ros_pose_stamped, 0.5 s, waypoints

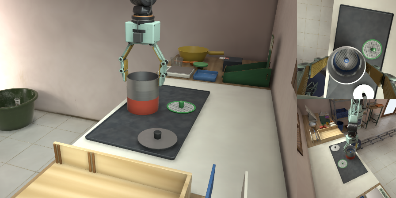R 700 -480 126, 0 0 -100, 0 -100 0, 148. Base. Camera -283 -877 487, 86 33 -39, 36 -93 1
pose: {position: {x: 0.6996, y: -0.4803, z: 0.1256}, orientation: {x: -1.000, y: 0.000, z: -0.001, w: 0.001}}
gripper: {position: 0.1477}
base: {forward: 0.0000, left: 0.0000, turn_left: 0.000}

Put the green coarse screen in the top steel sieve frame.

pose: {position: {x: 0.7000, y: -0.4815, z: 0.1652}, orientation: {x: -1.000, y: -0.001, z: -0.002, w: 0.000}}
gripper: {position: 0.1523}
base: {forward: 0.0000, left: 0.0001, turn_left: 0.000}
